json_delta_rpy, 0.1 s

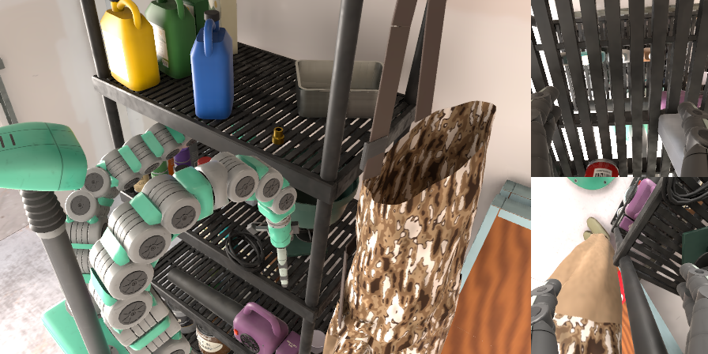R 394 -275 224, 15 -7 -99, 77 64 7, 126, tips 0 -75 146, 12 74 147, -12 74 147. L 717 214 50, 0 0 -100, 0 -100 0, 126, tips 0 75 145, 12 -74 147, -12 -74 147. Camera -226 -771 1111, 58 54 -61, 69 -72 2

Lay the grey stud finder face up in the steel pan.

{"right": {"position": {"x": -0.7, "y": 5.5, "z": -0.3}, "rotation": {"roll": 0.8, "pitch": -1.7, "yaw": -4.9}}}
